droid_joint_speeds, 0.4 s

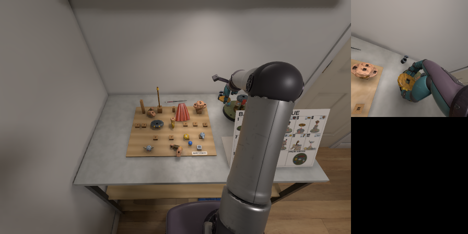R joints 16 41 1 81 -2 22 6, 683 -153 166, 0 5 -100, 94 -33 -1, 45, tips 15 15 124, 24 76 125, 7 76 125, -10 43 56, -22 42 51. Torso joints 716. Base. Camera 21 151 759, 66 -2 -75, -3 -100 0

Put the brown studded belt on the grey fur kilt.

[0.61, 0.49, 0.58, -0.90, 0.09, 0.63, -0.98, 0.68, 0.000, 0.000, 0.000, 0.000, 0.000, 0.000, 0.000, 0.000, 0.000, 0.000, 0.000, 0.000, 0.000, 0.000, 0.000, 0.000, 0.000, 0.000, 0.000]
